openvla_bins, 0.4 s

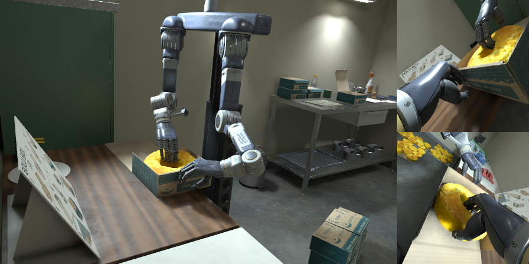R -112 103 1246, -4 98 19, 37 19 -91, 60, tips 16 6 125, 21 82 126, 4 79 125, -12 77 122, -27 78 109. L -34 178 1082, -61 73 31, 78 62 6, 25, tips 15 -27 125, 21 -66 124, 3 -67 125, -13 -68 121, -27 -70 109. Base. Camera 1358, 8 -95 -29

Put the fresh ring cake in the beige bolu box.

126 144 134 107 129 119 119 128 128 128 128 128 128 128 128 128 128 128 128 128 128 128 128 128 128 128 128 128 69 128 128 128 129 127 129 128 128 128 128 128 128 128 128 128 128 128 128
